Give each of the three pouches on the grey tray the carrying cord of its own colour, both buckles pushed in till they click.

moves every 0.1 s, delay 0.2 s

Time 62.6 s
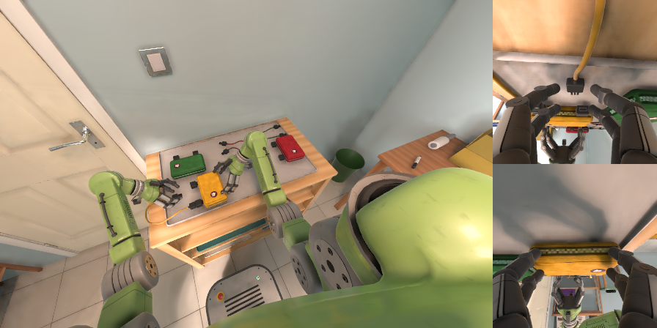C552 R471663351441577475539500408103t519441647i518559647m482559646r482441646e530632294 L419669337555580525459500591045t519531646i518470646m482470647r482530647e426628257 E478552

hold
hold
Lt500495500i500505500m500506500r500495500
Lt500489500i500511500m500511500r500489500
Lt500488500m500512500r500488500
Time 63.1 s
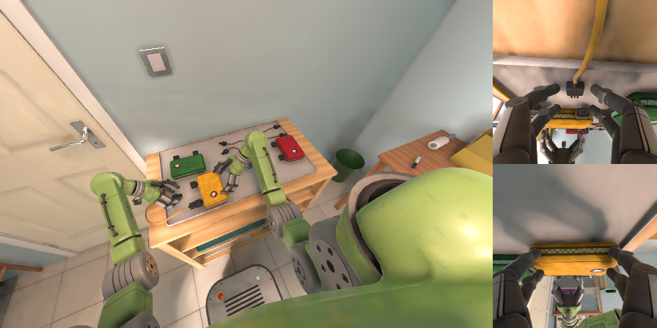C552 R471663351441577475539500408103t519441647i518559647m482559646r482441646e529632295 L419669337555580525458500591045t519530646i518469646m482471647r482530647e426628257 E478552

Lt500488500i500512500m500512500r500488500
Lt500489500i500513500m500511500r500489500
Lt500495500i500514500m500506500r500495500
Lt500501500i500502499m500505500r500495500
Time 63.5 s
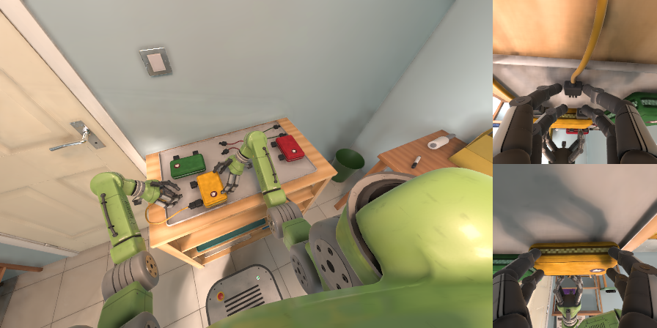C552 R471663351441577475539500408103t519441647i518559647m482559646r482441646e529632295 L419669337555580525458500591026t519516647i518474648m482484647r482516647e426628257 E478552

Lt500491496i500517494m500512495r500488495
Lt500481491i500530487m500524487r500476488
Lt500475487i500540481m500530480r500470481
Lm500525484r500475484
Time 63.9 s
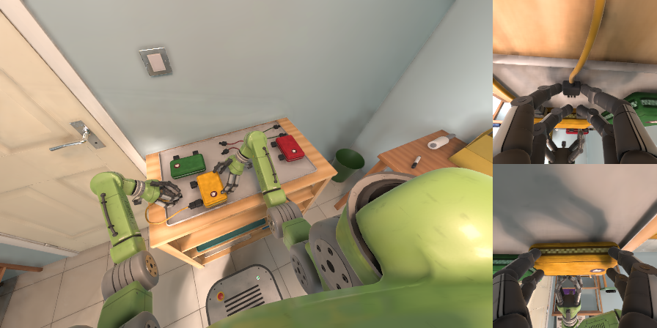C552 R471663351441577475539500408103t519441647i518559647m482559646r482441646e529632295 L419669337555580525458500591022t519513646i518475647m482495644r482506644e426628257 E478552

Lt500477488i500540481m500525484r500475484
Lt500477488m500526484r500474484
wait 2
L500496499
L501490500
L502482508501501500500t500479489i500538482m500523486r500477486
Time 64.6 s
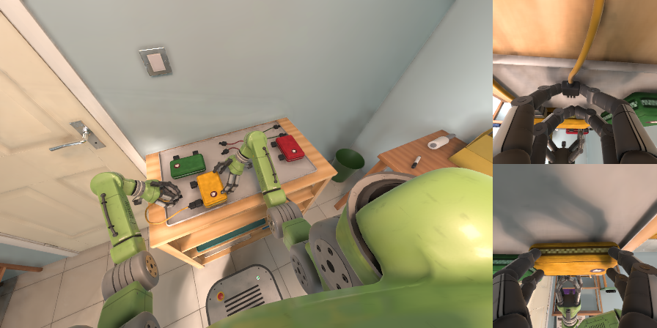C552 R471663351441577475539500408103t519441647i518559647m482559646r482441646e529632295 L419669337555580525458500591021t519512646i518475647m482495643r482505643e426628257 E478552

L505479516500502500500t500485493i500529489m500515492r500485492
L508488520500502500500t500490496i500522493m500509496r500492496
L510500521
L508507514500501500500t500487495i500523492m500511495r500489495
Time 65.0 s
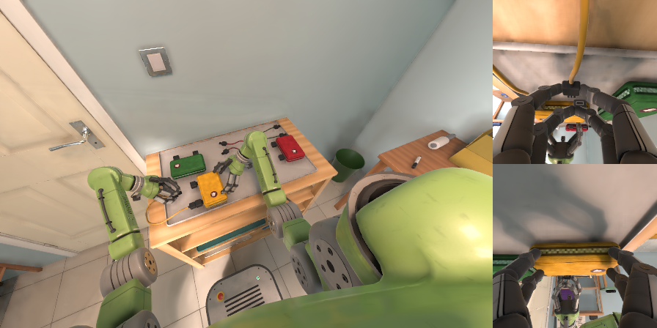C552 R471663351441577475539500408103t519441647i518559647m482559646r482441646e530632294 L421663342555580524460500592022t519513646i518475647m482495643r482505643e425624262 E478552

L505506506t500484493i500527490m500514493r500485493
L502504500t500485494i500524491m500512494r500487494
Lt500488495i500521493m500509496r500491496
hold
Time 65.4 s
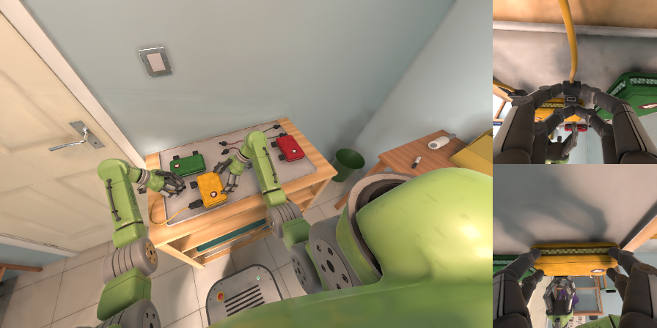C552 R471663351441577475539500408103t519441647i518559647m482559646r482441646e530632294 L423665346555580523461501592022t519514646i518476647m482495644r482506644e425624264 E478552

L501499499
hold
L502499500
L503499500
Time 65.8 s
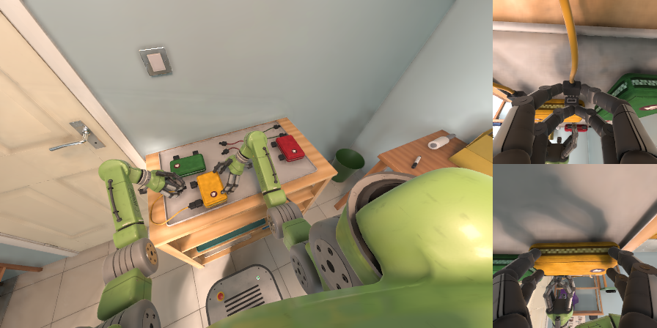C552 R471663351441577475539500408103t519441647i518559647m482559646r482441646e530632294 L423665347555580523461500592022t519514647i518476647m482495644r482506644e425625264 E478552

L505499500
L507499500
L508498501
L508498502
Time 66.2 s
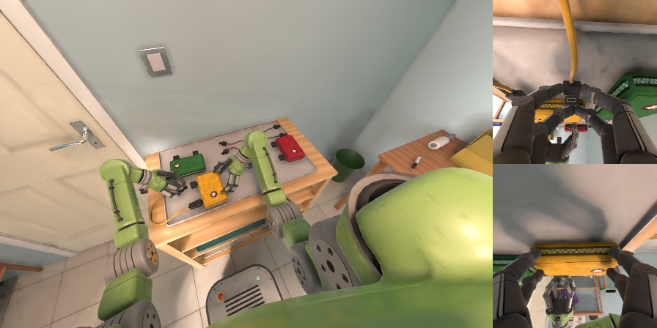C552 R471663351441577475539500408103t519441647i518559647m482559646r482441646e530632294 L425665347555580523461500592022t519514647i518476647m482495644r482506644e426625264 E478552

L508499502
L508500502
L508500502
L507500502
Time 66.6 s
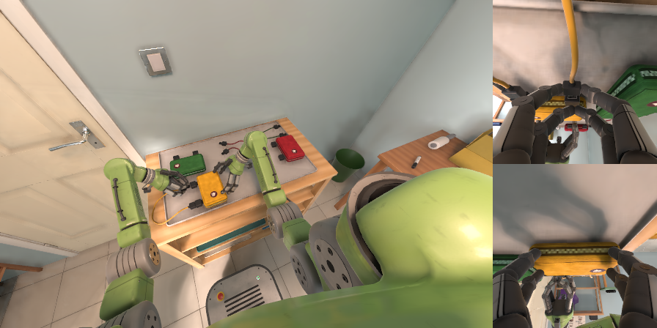C552 R471663351441577475539500408103t519441647i518559647m482559646r482441646e530632294 L428665348555580523461500592022t519514647i518476647m482495644r482506644e428625265 E478552

L506499501
L504499501
Lt499484493i500524491m500513493r500487493
Rt499500499 Lt499482492i500528489m500516491r500484491
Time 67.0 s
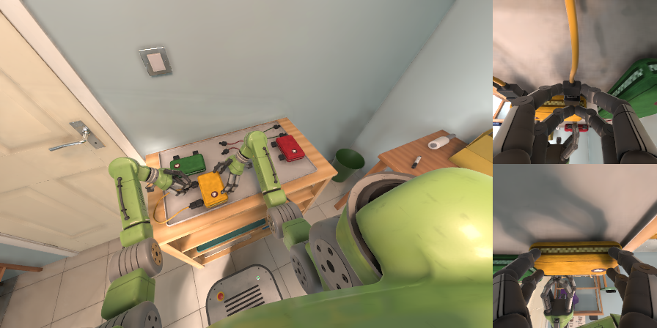C552 R471663351441577475539500408103t519441647i518559647m482559646r482441646e530632294 L430665349555580523461500592022t519514647i518476647m482495644r482506644e428625265 E478552

Lt499480490i500531487m500520489r500481489
Lt500477489i500534485m500522487r500478487
Lt500474486i500539481m500527483r500474483
Ri500500499 L503500500m500526483
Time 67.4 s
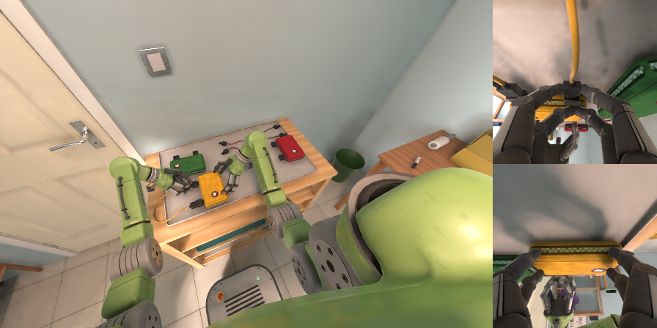C552 R471663351441577475539500408103t519441646i518560647m482559646r482441646e530632294 L430665349555580523461500592021t518513646i518476647m482495643r482506643e428625265 E478552

R499499498 L504500501501500499500
R497499497500498501500 L507500502
R496500497t499500501 L509500503
R494500496i500501500 L511500504
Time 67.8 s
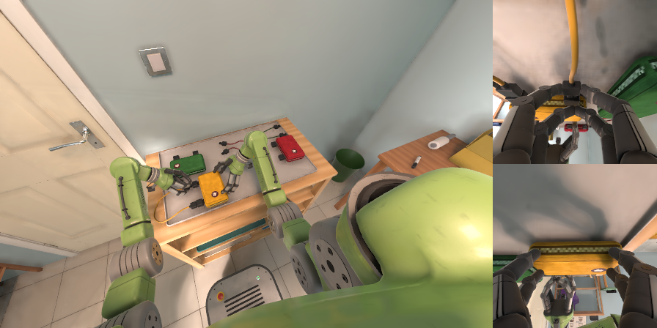C552 R471663351441577475539500408103t519440646i518559646m482559646r482441646e530632294 L431666350556580524461500592021t519513646i518476647m482496643r482505643e429625265 E478552

R494500496499498500500 L510500504
R493500496t498501501 L510500503
R493501496499497501500t497501501 L510500503
R493501495i500501501 L510500503
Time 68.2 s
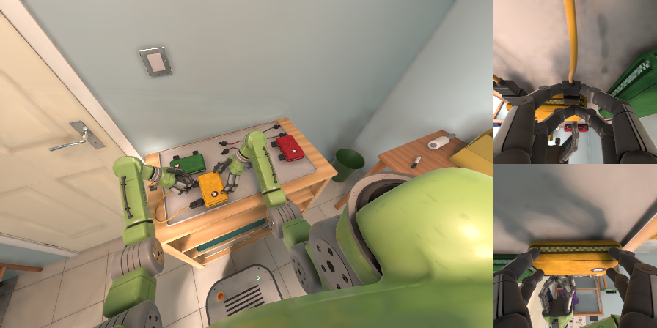C552 R471663351442578475539500408104t520439646i518559646m482559646r482441646e529632295 L433666351555580523461500592021t519513646i518476647m482496643r482505643e429625266 E478552

Rt496501501
Rt496502501
Rt495502501
hold
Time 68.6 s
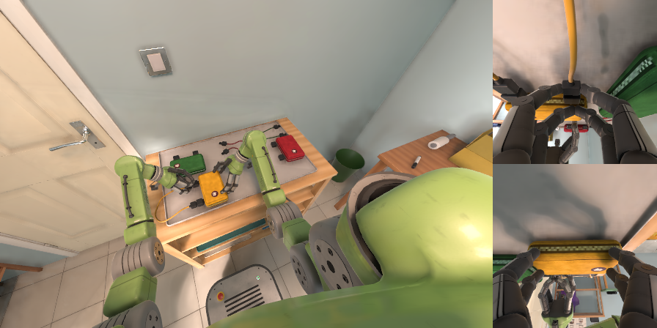C552 R471663351442578476539500408104t520440647i518560647m482559646r482441646e529632294 L433666351555580523461500592021t520513646i518476647m482496643r482505643e429625266 E478552

R493501495 L509500502
R492501494 L510500503
hold
R492501494500495503500t495503500
hold
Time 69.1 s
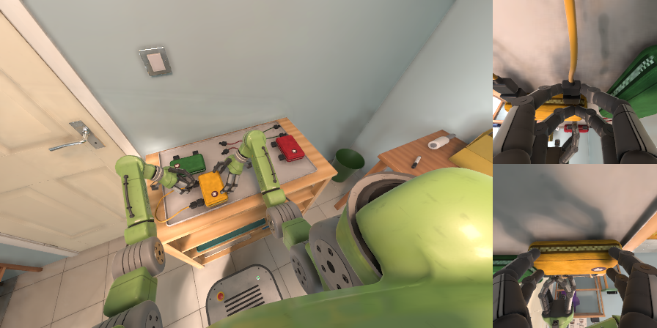C552 R471663351442578476538499408104t519440647i518560647m482559646r482441646e529632294 L434666351554581523461500592021t520513646i518476647m482496643r482505643e430625266 E478552

hold
R493501495499496502500 L507499501
R495501496 L505498499
R497501496499497503500 L501498497
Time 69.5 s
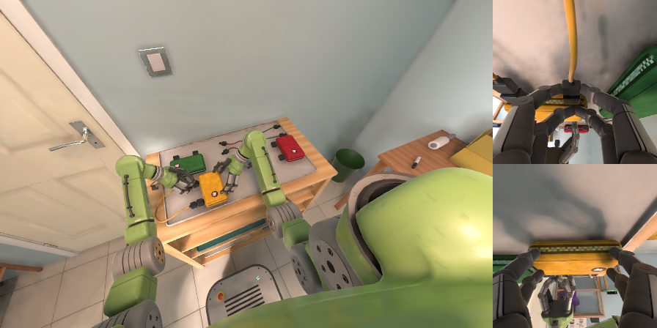C552 R471663351442578476538499408105t519440646i518560647m482559646r482441646e529632294 L434666351555581523461500592021t520513646i518476647m482496643r482505643e430625266 E478552

R499500497500498503500 L498498496
R501500498 L496499496
R502500499500498501500t497504500 L495499497
Rt501501500i500499499 Lt500478489i500536483m500523486r500477486
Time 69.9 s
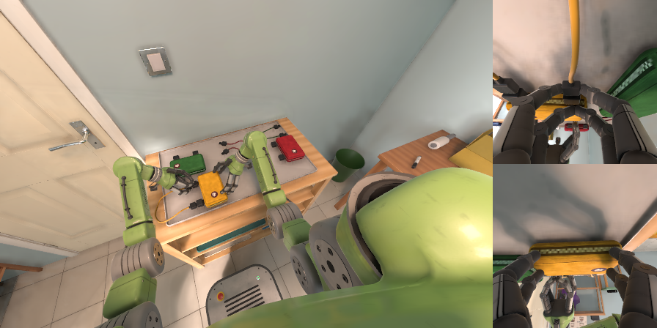C552 R471663351441577475538500408103t515441647i518561647m482559646r482441646e529632294 L433665350556580524461500592021t519513646i518476647m482496643r482505643e429626265 E478552

Rt503499500i500499500 Lt500484493i500527489m500515492r500485492
Rt504497500 Lt500488495i500521493m500508496r500491496
Rt503498500
L500499498
Lt500490496i500516495m500507497r500493497
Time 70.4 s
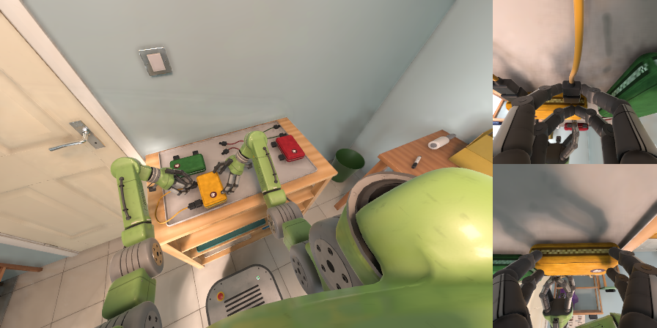C552 R471663351441576474540500408103t518441647i518560647m482559646r482441646e530632294 L432665350556579524461500592022t519514646i518476647m482495644r482506644e429625265 E478552

L500499499t500497499i500505499m500503499r500498499
L501498499t500501500i500499500m500499500r500501500
Lt500501500i500499500m500499500r500501500
Lt500502500i500499500m500498500r500501500
Lt500502500i500498500m500498500r500502500
L500498499t500506499i500495499m500492500r500508500
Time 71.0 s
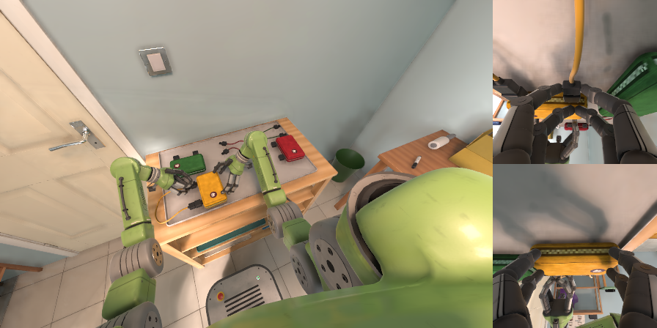C552 R471663351441576474540500408103t518441647i518560647m482559646r482441646e530632294 L432665349556579524461500592027t519516647i518473647m482492644r482508644e429625265 E478552

L500494499t500511500i500490500m500483502r500517502
L500489499t500510500i500492500m500482502r500517502
L500483499i500496500r500513502
L499479498i500501500m500493501r500507501
L499480498499500501500i500504500m500496501
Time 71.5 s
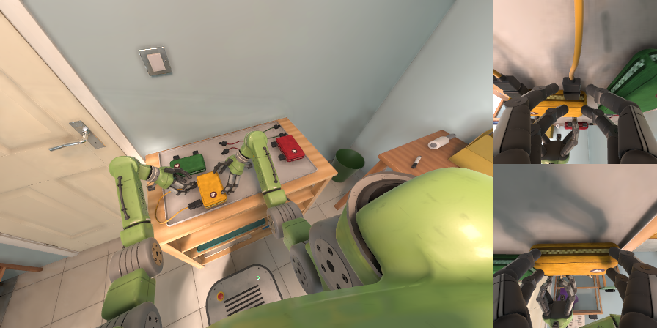C552 R471663351441576474540500408103t518441647i518560647m482559646r482441646e530632294 L432662349556579524461500592045t519527647i518465647m482477646r482523646e429624265 E478552

L500485499i500505499r500502500
L501491499500500500500i500505499
Li500504500
Li500502500
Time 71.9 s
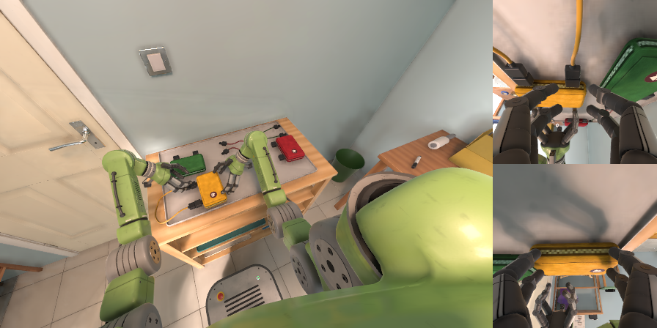C552 R471663351441576474540500408103t518441647i518560647m482559646r482441646e530632294 L431655349555580524461500592042t519528647i518469646m482472647r482528646e428621266 E478552

hold
R501499499 L499499500t500503500i500498500m500498500r500502500
R504498501 L494499501499498501500
R509496503500501500500 L487500503499495503500t500502500
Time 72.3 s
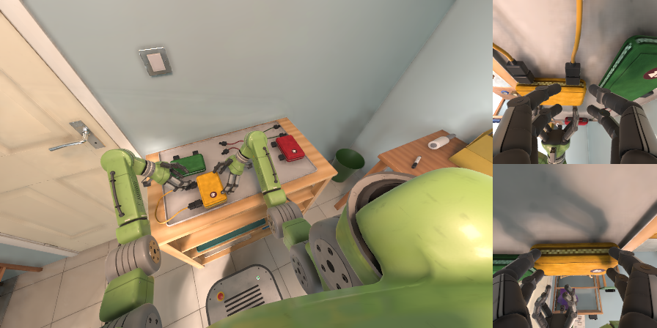C552 R471663351441576474540500408103t518441647i518560647m482559646r482441646e530632294 L431655349555580524461500592043t519529647i518471646m482471647r482529646e428621266 E478552

R519493507500502500500 L475501507497491506500
R528491511500503500500 L464500510496488508500
R535489515500504500500 L457499512495485508500
R538489516500505500500 L455500513495484508500
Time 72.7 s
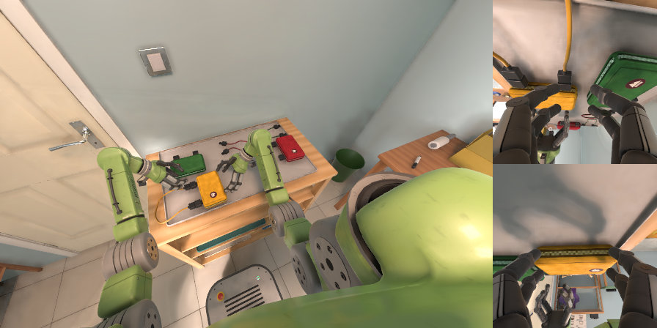C552 R478661354440576476537500407103t518441647i518560647m482559646r482441646e532631295 L421655353547584526451500587045t519531647i518470646m482470647r482530646e425619269 E478552

R539489517500505500500 L455500513494484509500
R537490516500505499500 L458500512494485509500
R529492512500504499500 L468500509496489507500
R519494507500503500500 L479500506498493504500
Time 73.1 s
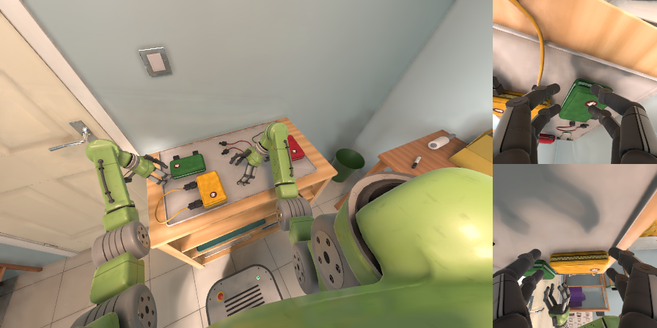C552 R494657361439576480530500405103t518441647i518560647m482559646r482441646e537627298 L402656358531591527433501574045t519531647i518470646m482470647r482530646e419614275 E478552

R509497502 L490499502499496502500
hold
R500499499
hold
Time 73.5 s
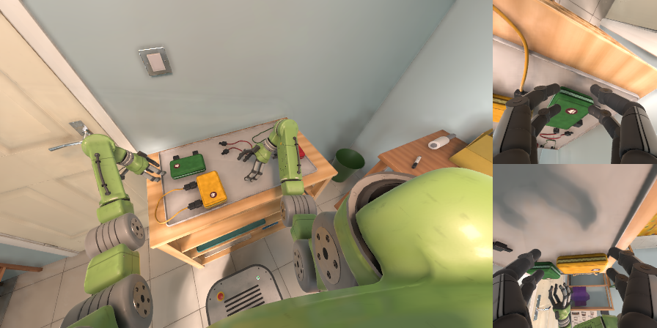C552 R499655363438576482528500404103t518441647i518560647m482559646r482441646e539626299 L397656360526593527428500569045t519531647i518470646m482470647r482530646e418612277 E478552

hold
B501495500
B503487500
B504477500
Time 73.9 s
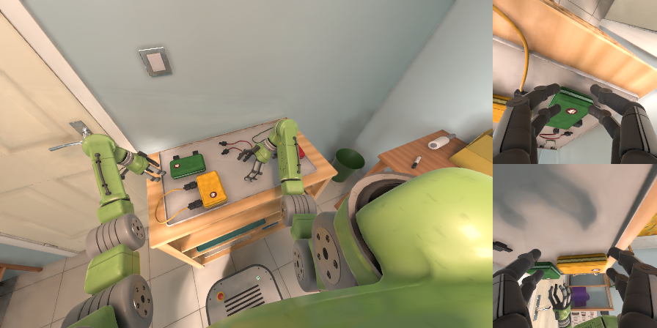C552 R499655363438576482528500404103t518441647i518560647m482559646r482441646e540626300 L397656360526593527428500569045t519531647i518470646m482470647r482530646e418612277 E478552

B506468501
B508459501
B510452500
B510446500
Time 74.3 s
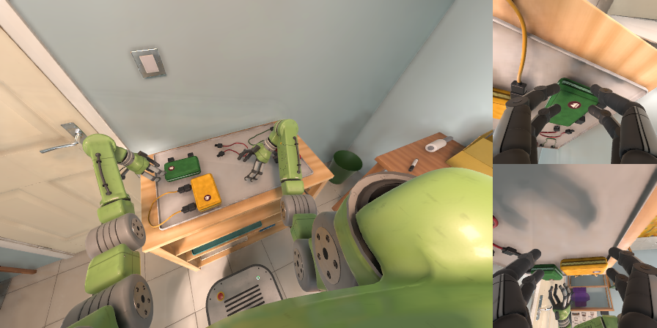C552 R499655364438577482528500404103t518441647i518560647m482559646r482441646e540626300 L398656361526593527428500570045t519531647i518470646m482470647r482530646e419612278 E478552

B511440501
B512436501
B513434501
B513433500
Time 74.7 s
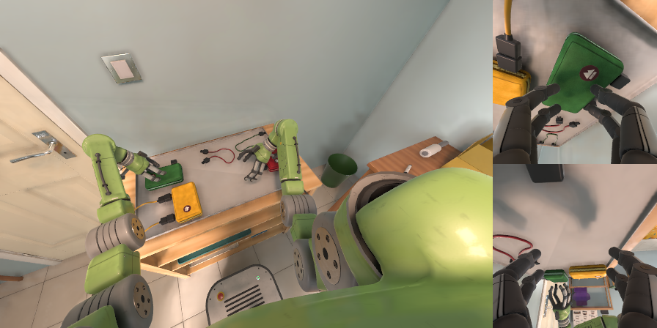C552 R499655363438577482528500404103t518441647i518560647m482559646r482441646e540626300 L397656360526593527428500570045t519531647i518470646m482470647r482530646e418612277 E478552

B513433501
B513435500
B512439501
B511443500
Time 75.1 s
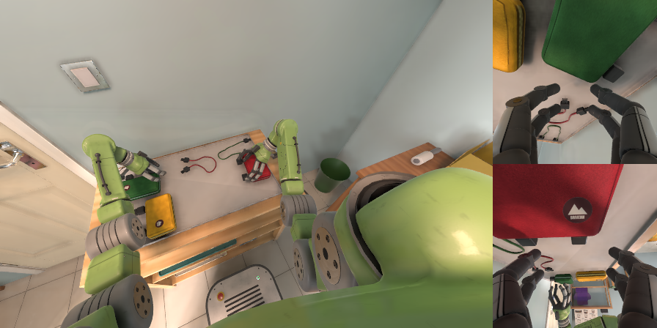C553 R498655363438576482528500404103t518441647i518560647m482559646r482441646e539626299 L397656360526593527428500569045t519531647i518470646m482470647r482530646e417612276 E478552

B510449501
B509455500
B507464501
B505472500
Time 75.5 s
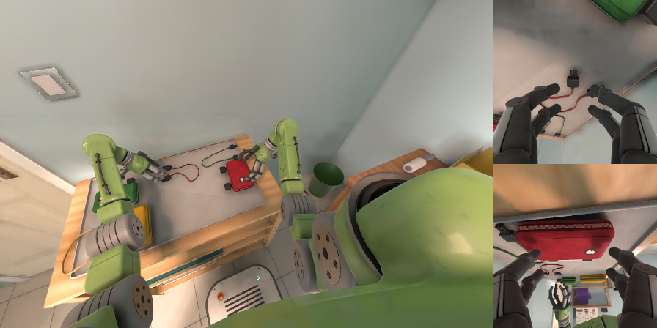C553 R498655363438576482528500404103t518441647i518560647m482559646r482441646e538626299 L396656360526593527428500569045t519531647i518470646m482470647r482530646e417612276 E478552

B503482500
B502491500
hold
hold
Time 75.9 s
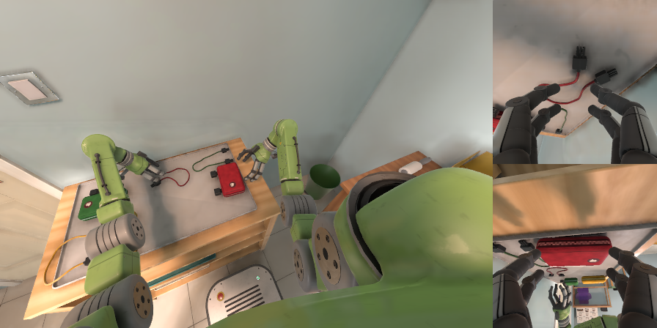C553 R498655363438576482528500404103t518441647i518560647m482559646r482441646e538626298 L396656360526593527428500569045t519531647i518470646m482470647r482530646e416612276 E478552

hold
hold
L502499500
hold
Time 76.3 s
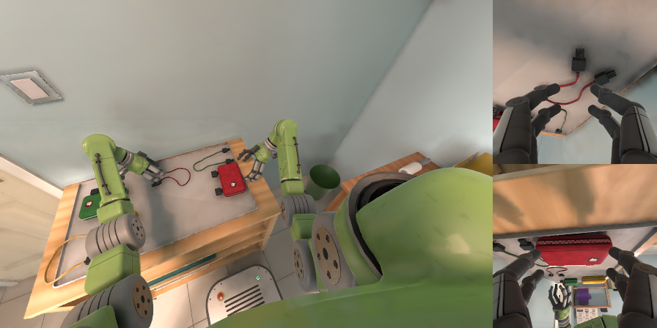C552 R499655363438576482528500404103t518441647i518560647m482559646r482441646e540626299 L397656360526593527428500569045t519531647i518470646m482470647r482530646e418612277 E478552

hold
hold
hold
L498505498500501500500
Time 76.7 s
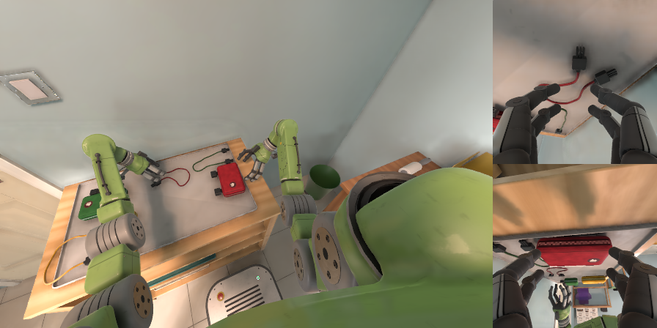C552 R499655363438576482528500404103t518441647i518560647m482559646r482441646e539626299 L397656360526593527428500569045t519531647i518470646m482470647r482530646e417612277 E478552

L497512498500502500500
L495519498500503500500
L494523497500503500500
L496523497500502500500
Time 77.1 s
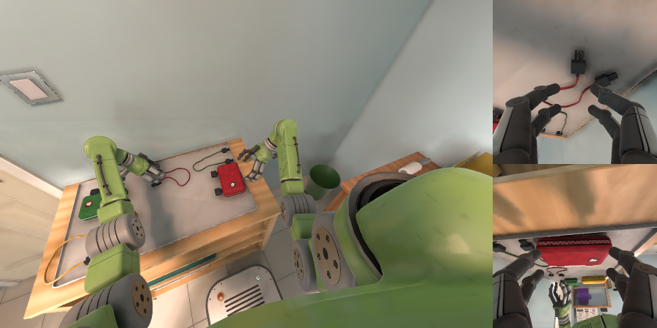C552 R499655363438576482528500404103t518441647i518560647m482559646r482441646e539626299 L395661360527593526430500571045t519531647i518470646m482470647r482530646e417613277 E478552

L498519498
L499513499
L500509499
hold
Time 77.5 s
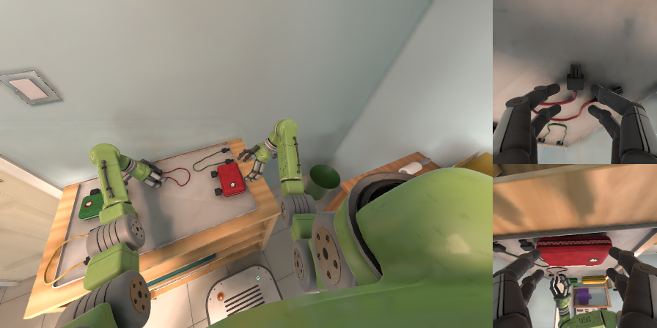C552 R499655363438576482528500404103t518441647i518560647m482559646r482441646e539626299 L394669360528593525431501573045t519531647i518470646m482470647r482530646e416615277 E478552

L501501499
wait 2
Lt500494500i500505500m500506500r500495500
Lt500489500i500511500m500512500r500489500
Lt500488500i500512500m500513500r500489500
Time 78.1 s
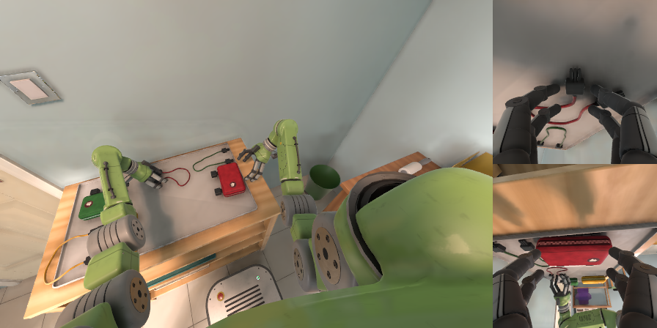C552 R499655363438576482528500404103t518441647i518560647m482559646r482441646e539626299 L394670360527593526431500573045t519530647i518469646m482470647r482530646e416615277 E478552

Lt500488500i500512500m500513500r500488500
Lt500489500i500513500m500506500r500489500
Lt500495500i500513499m500506499r500495500
Lt500501499i500502499m500505499r500495500
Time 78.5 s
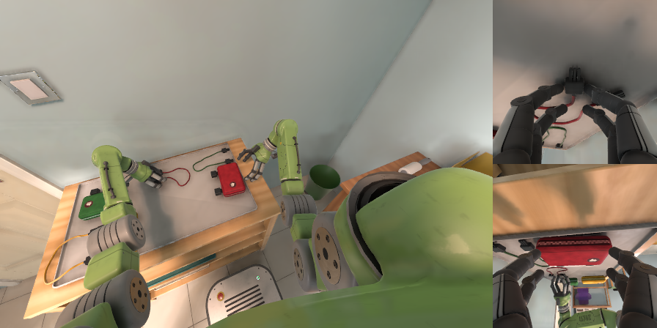C552 R499655363438576482528500404103t518441647i518560647m482559646r482441646e539626300 L394670360527593525431500573026t519517647i518475647m482484647r482518647e416615277 E478552

Lt500493497i500512496m500509497r500494498
Lt500482493i500525490m500520491r500481491
Lt500474488i500537483m500529483r500471483
Lt500475487i500542479m500527482r500473482
